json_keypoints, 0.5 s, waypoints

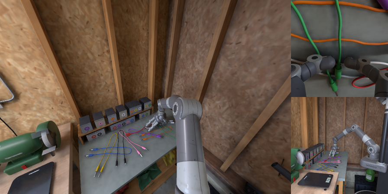R 715 -63 6, 6 4 -100, -27 96 2, 16, tips 0 -20 158, 30 124 157, 0 19 160, -30 125 157. Base. Camera 30 147 737, 86 -9 -49, -11 -99 0
{"arm": {"points": [706.9, -67.2, 125.4, 719.4, -80.0, 5.4, 709.6, -45.5, 6.0], "thumb": [0.0, -20.5, 157.6], "index": [30.3, 124.4, 157.1], "middle": [0.0, 18.7, 159.9], "ring": [-30.3, 124.5, 156.9]}, "base": [0.0, 0.0, 0.000]}

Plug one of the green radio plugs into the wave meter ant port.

{"arm": {"points": [718.5, -61.6, 125.3, 731.9, -75.1, 5.5, 722.3, -41.0, 5.9], "thumb": [0.0, -20.1, 157.7], "index": [30.3, 124.7, 156.7], "middle": [0.0, 18.6, 159.9], "ring": [-30.3, 124.3, 156.9]}}
